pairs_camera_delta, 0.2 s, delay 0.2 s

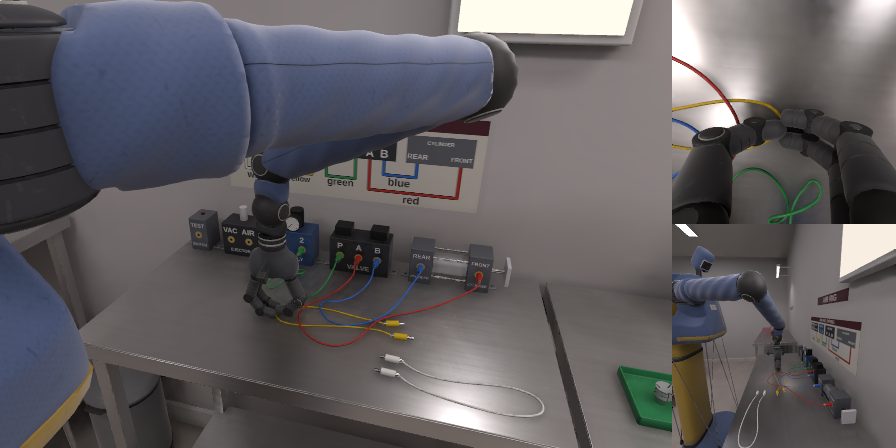R -138 206 1042, -1 91 43, -97 -12 22, 0, tips 0 -9 159, 15 5 160, -15 5 160. Base. Camera 636, 1 -90 -43

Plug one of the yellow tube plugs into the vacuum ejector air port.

position x=+1 y=-2 z=-1 rotation rx=-0.1 ry=+0.1 rz=+0.0 grip=+1 thumb thumb_x=+0 thumb_y=+8 thumb_z=-5 index index_x=+0 index_y=-7 index_z=-4 middle middle_x=+0 middle_y=-5 middle_z=-3 | base forward=+0 left=+0 turn_left=+0.0
